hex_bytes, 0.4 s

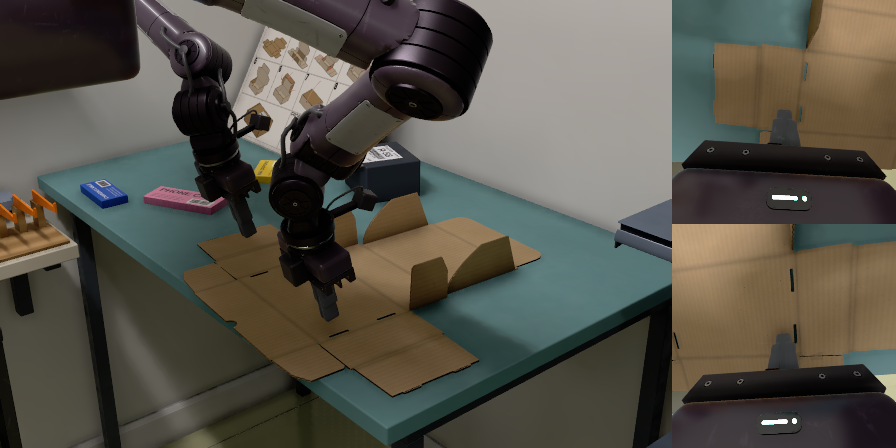R -21 599 1081, 16 96 22, 56 10 -82, 0. L -150 567 1290, 26 96 13, 56 -4 -83, 0. Base. Camera 635, -1 40 92, 100 2 0

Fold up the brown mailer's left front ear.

58D8D688981176F7F4FF34FA5A290986A71B82EFCF800800800
